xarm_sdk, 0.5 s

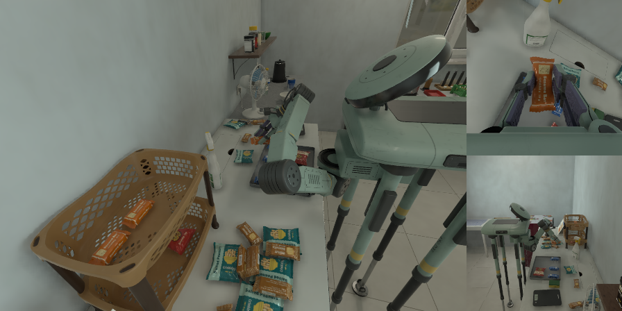R 525 -98 1150, 62 -1 -78, 33 -90 28, 32. Base. Camera 397 722 1627, 25 -79 -56, -96 -26 -7
arm.set_servo_cartesian([525.3, -98.2, 1149.9, 160.5, -34.1, 31.0])
arm.set_gripper_position(228)
base.move(0.0, 0.0, 0.0)

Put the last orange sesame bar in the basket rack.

arm.set_servo_cartesian([586.1, -12.7, 1224.0, 156.3, -39.5, 43.8])
arm.set_gripper_position(221)
base.move(0.0, 0.1, 0.0)
